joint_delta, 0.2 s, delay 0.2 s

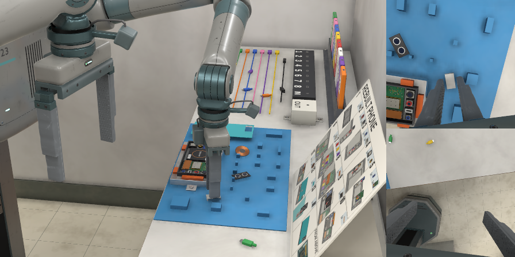R joints 120 54 -93 106 -66 106 -125, 523 -324 314, 0 0 -100, 0 -100 0, 128. L joints 106 23 -119 107 99 -64 112, 563 89 28, 0 0 -100, 56 -83 0, 25. Torso joints 620. Base. Camera 1047 -1011 768, -39 81 -44, 90 43 -1

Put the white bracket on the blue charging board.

L494499497499493504501500 B500500500
